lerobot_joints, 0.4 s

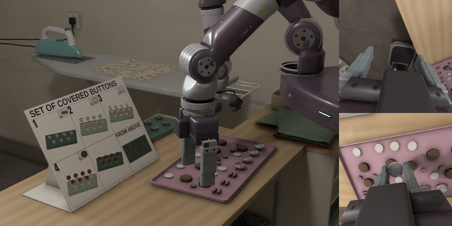R joints 32 32 35 122 2 -23 14, 303 -341 892, 19 -13 -97, -73 -69 -5, 33. L joints 0 43 5 84 0 48 0, 535 191 1040, 0 0 -100, 0 -100 0, 94. Torso joints 796. Base. Camera 910 1104 1503, -31 -89 -33, -95 33 0
{"right_j1.pos": 31.7, "right_j2.pos": 32.5, "right_j3.pos": 34.8, "right_j4.pos": 122.3, "right_j5.pos": 1.8, "right_j6.pos": -22.8, "right_j7.pos": 13.5, "right_grip.pos": 35, "left_j1.pos": 0.3, "left_j2.pos": 42.6, "left_j3.pos": 5.0, "left_j4.pos": 84.0, "left_j5.pos": 0.0, "left_j6.pos": 48.4, "left_j7.pos": -0.4, "left_grip.pos": 100, "t1.pos": 795.9, "forward.pos": 0.0, "left.pos": 0.0, "turn_left.pos": 0.0}

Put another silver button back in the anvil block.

{"right_j1.pos": 43.6, "right_j2.pos": 36.8, "right_j3.pos": 27.6, "right_j4.pos": 110.7, "right_j5.pos": -0.1, "right_j6.pos": -8.8, "right_j7.pos": 4.6, "right_grip.pos": 27, "left_j1.pos": 0.3, "left_j2.pos": 42.6, "left_j3.pos": 5.0, "left_j4.pos": 84.0, "left_j5.pos": 0.0, "left_j6.pos": 48.4, "left_j7.pos": -0.3, "left_grip.pos": 100, "t1.pos": 795.9, "forward.pos": -0.1, "left.pos": 0.0, "turn_left.pos": 0.0}
